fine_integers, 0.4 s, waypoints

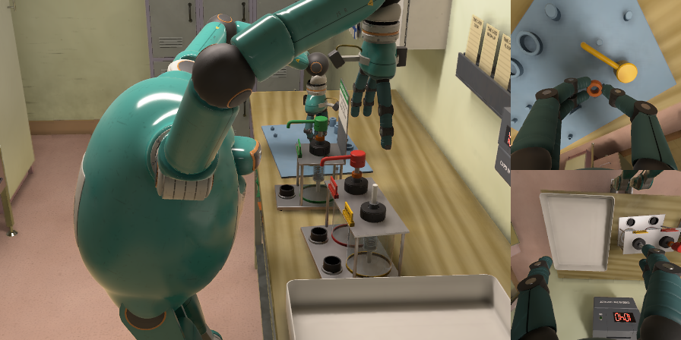R 342 -351 450, 0 0 -100, 0 100 0, 126, tips 0 -75 146, 12 74 147, -12 74 147. L 437 478 72, 1 -1 -100, -68 -74 0, 16, tips 0 17 145, 12 -15 146, -12 -17 146. Base. Camera 1 -1374 868, 12 89 -43, 99 -13 0
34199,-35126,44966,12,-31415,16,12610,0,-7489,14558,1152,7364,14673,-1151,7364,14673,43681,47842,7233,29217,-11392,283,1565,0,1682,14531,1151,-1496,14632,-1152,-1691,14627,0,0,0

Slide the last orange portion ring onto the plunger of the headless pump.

34167,-35158,44971,11,-31416,12,12610,0,-7487,14560,1152,7360,14675,-1151,7360,14675,39666,40561,19383,29753,-9922,205,108,0,1201,14366,1152,-1161,14508,-1151,-1300,14478,2,-10,-1
